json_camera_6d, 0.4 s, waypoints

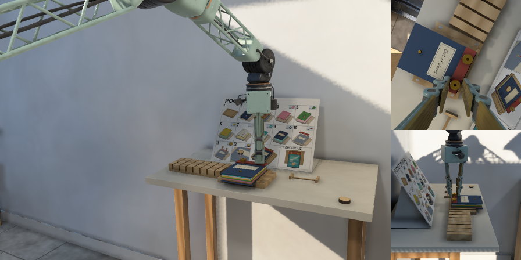R 234 93 1231, 5 98 19, 22 -20 95, 30. Base. Camera 423, -4 -98 -19
{"arm": {"position": [0.234, 0.093, 1.231], "rotation": [-0.974, 0.001, 0.225, 0.220, -0.199, 0.955], "gripper": 0.030}, "base": [0.000, 0.000, 0.000]}

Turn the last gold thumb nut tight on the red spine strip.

{"arm": {"position": [0.234, 0.093, 1.231], "rotation": [-0.980, 0.081, -0.182, -0.194, -0.182, 0.964], "gripper": 0.030}, "base": [0.000, 0.000, 0.000]}
